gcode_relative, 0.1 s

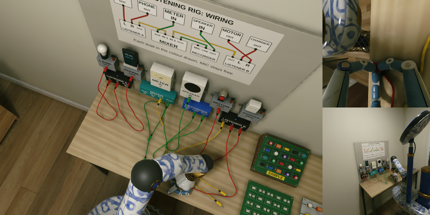R 329 -115 8, -48 29 -83, 71 -43 -56, 8, tips 0 -11 131, 12 6 132, -12 5 132. Base. Camera 199 -93 1282, 35 13 -93, 38 -92 1

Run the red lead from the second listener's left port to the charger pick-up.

G91 G1 X1.4 Y-3.2 Z7.7 A0.0 B0.1 C-0.5 S0.0
M100 (index) -0.3 -0.2 -1.1
M100 (middle) 0.8 -0.5 -1.0
